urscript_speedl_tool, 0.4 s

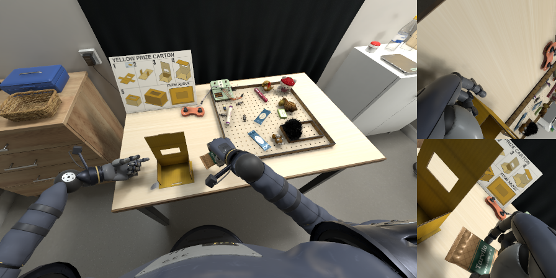R 23 541 305, -10 97 23, -48 -25 84, 33, tips 15 13 125, 15 76 125, 6 45 63, -10 42 56, -22 41 51. L -263 551 300, 94 -12 33, 1 -92 -39, 53, tips 15 -1 124, 15 -93 126, 7 -44 74, -10 -40 66, -21 -39 59. Head -7 54. Camera 1390, 0 81 58, 100 0 0

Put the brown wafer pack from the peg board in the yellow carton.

speedl(in_tool([0.174, -0.010, -0.021, -0.12, -0.10, 0.67]), a=5) # right
rq_move(209) # right
set_thumb([0.000, 0.000, 0.000]) # right
set_index([0.000, 0.000, 0.000]) # right
set_middle([0.000, 0.000, 0.000]) # right
set_ring([0.000, 0.000, 0.000]) # right
set_little([0.000, 0.000, 0.000]) # right
speedl(in_tool([0.000, 0.000, 0.000, 0.00, 0.00, 0.00]), a=5) # left
rq_move(115) # left
set_thumb([0.000, 0.000, 0.000]) # left
set_index([0.000, 0.000, 0.000]) # left
set_middle([0.000, 0.000, 0.000]) # left
set_ring([0.000, 0.000, 0.000]) # left
set_little([0.000, 0.000, 0.000]) # left
set_head([0.00, 0.00])
